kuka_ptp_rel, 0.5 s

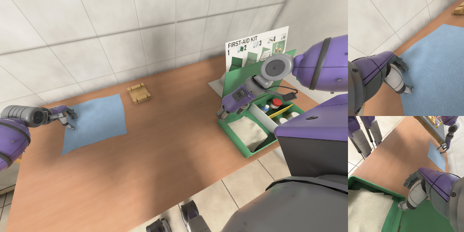R joints 55 99 -59 121 105 -48 -70, 310 -369 119, 6 -26 -96, 17 96 -25, 50, tips 15 14 125, 23 79 126, 6 79 125, -10 40 66. L joints 75 38 -64 62 51 -43 22, 644 274 20, 0 0 -100, -100 7 0, 50, tips 15 -14 125, 24 -79 126, 6 -79 126, -10 -40 66. Torso joints 467. Base. Head -25 55. Camera 135 -31 544, 52 -24 -82, -42 -91 0

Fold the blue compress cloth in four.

R: PTP_REL {A1 6.60, A2 -20.41, A3 1.59, A4 4.29, A5 -27.23, A6 -7.46, A7 39.56}
L: PTP_REL {A1 -0.15, A2 -0.20, A3 -0.08, A4 -0.43, A5 0.12, A6 0.24, A7 -0.21}
L: GRIP(49.9)
SET_torso({t1 1.1})
